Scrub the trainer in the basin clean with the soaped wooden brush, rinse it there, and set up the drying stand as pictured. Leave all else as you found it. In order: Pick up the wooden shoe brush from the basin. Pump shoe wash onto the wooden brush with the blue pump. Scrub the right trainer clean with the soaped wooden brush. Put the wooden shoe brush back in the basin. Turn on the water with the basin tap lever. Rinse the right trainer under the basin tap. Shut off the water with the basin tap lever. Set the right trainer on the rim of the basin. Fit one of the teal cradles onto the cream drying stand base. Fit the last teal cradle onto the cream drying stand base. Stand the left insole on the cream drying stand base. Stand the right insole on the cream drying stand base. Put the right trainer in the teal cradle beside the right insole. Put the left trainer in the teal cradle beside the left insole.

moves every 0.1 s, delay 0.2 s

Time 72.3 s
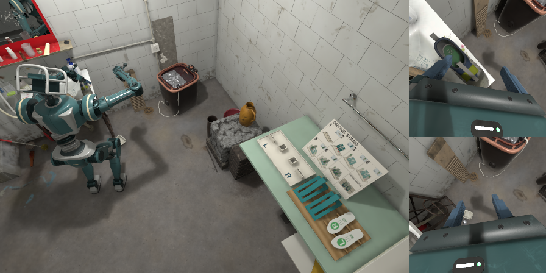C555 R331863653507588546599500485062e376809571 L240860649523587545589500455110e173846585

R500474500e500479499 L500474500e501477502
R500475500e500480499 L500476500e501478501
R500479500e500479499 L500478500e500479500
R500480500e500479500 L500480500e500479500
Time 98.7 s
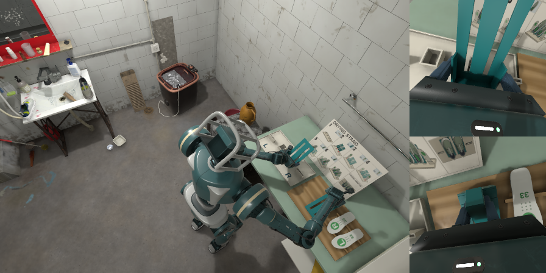C555 R694849379542588521544500410029e618803315 L648847449572560535544499410094e537819450

L501504500500500500514
hold
L501502500
hold
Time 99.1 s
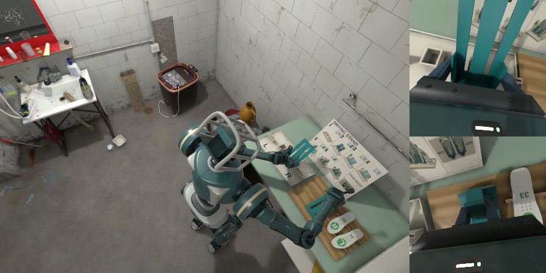C555 R694849379542588521544500410029e618803315 L648848449572561535544499410106e537819450

hold
hold
L500499500
hold
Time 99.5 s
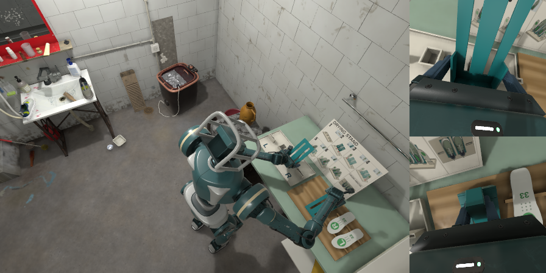C555 R694849379542588521544500410029e618803315 L648848448572560535544499410108e537819450

L491491496
L475478489
L464470485499502503500e483509513
L462470488498505509500
